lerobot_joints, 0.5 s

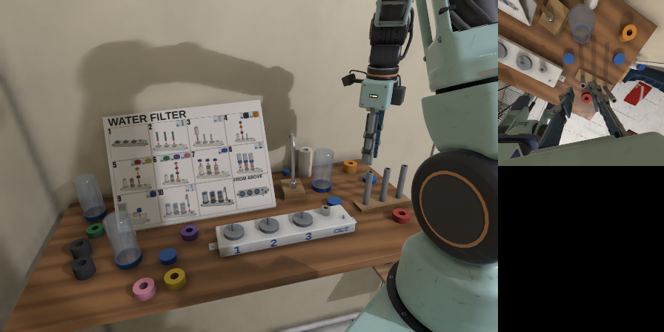R joints 25 24 -30 110 16 50 -76, 318 -340 1024, 0 1 -100, 23 -97 -1, 36. Torso joints 414. Base. Camera 0 336 1367, 67 -58 -47, -68 -74 -5
{"j1.pos": 25.5, "j2.pos": 24.0, "j3.pos": -29.7, "j4.pos": 110.2, "j5.pos": 15.5, "j6.pos": 50.2, "j7.pos": -76.2, "grip.pos": 26, "t1.pos": 414.4, "forward.pos": 0.0, "left.pos": 0.0, "turn_left.pos": 0.0}

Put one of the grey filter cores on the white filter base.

{"j1.pos": 25.9, "j2.pos": 24.2, "j3.pos": -29.7, "j4.pos": 110.1, "j5.pos": 15.5, "j6.pos": 49.8, "j7.pos": -76.5, "grip.pos": 26, "t1.pos": 414.4, "forward.pos": -0.1, "left.pos": -0.1, "turn_left.pos": 0.0}
